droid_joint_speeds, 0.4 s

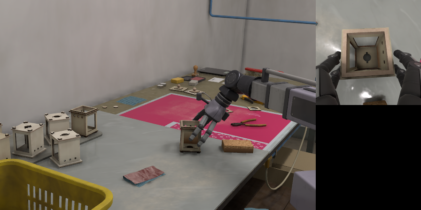R joints -16 64 59 28 -71 28, 674 297 63, 18 52 -83, 96 -29 3, 111, tips 18 -64 147, 18 63 147, -18 63 147, -18 -64 147. Torso joints 648. Camera -641 756 582, 93 -22 -29, -22 -97 3

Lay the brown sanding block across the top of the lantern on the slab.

[0.03, -0.004, -0.004, 0.03, -0.01, -0.03, 0.12, 0.000, 0.003, 0.000, 0.000, 0.000, 0.000, 0.000, 0.000, 0.000, 0.000, 0.000, 0.000, 0.000]
